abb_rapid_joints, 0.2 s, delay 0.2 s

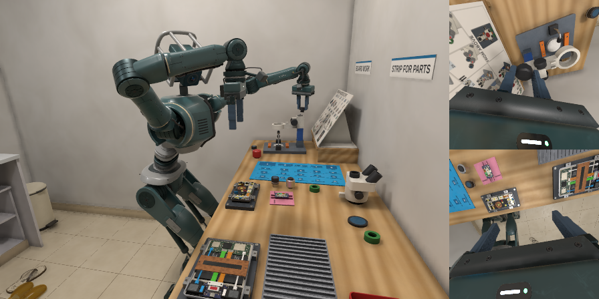R joints -2 126 28 106 -48 100 -150, 337 -343 332, 0 0 -100, 0 -100 0, 110. L joints 117 38 -104 54 -84 105 73, 570 384 272, 2 16 -99, -87 49 6, 33. Torso joints 264. Base. Camera 493 -1130 484, -23 93 -29, 97 23 -5
T_ROB_R: MoveAbsJ [-2.1,125.5,27.9,106.3,-48.3,99.8,-150.2], vmax, fine, tool0;
T_ROB_R: g_MoveTo 110.0;
T_ROB_L: MoveAbsJ [116.6,38.3,-104.3,53.8,-84.4,105.3,72.8], vmax, fine, tool0;
T_ROB_L: g_MoveTo 33.3;
Set_torso [263.8];
Set_base [0.0,0.0,0.0];

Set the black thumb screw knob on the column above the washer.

T_ROB_L: MoveAbsJ [117.9,40.5,-107.4,53.1,-86.8,105.1,86.0], vmax, fine, tool0;
T_ROB_L: g_MoveTo 1.1;
Set_base [0.0,-0.1,0.0];
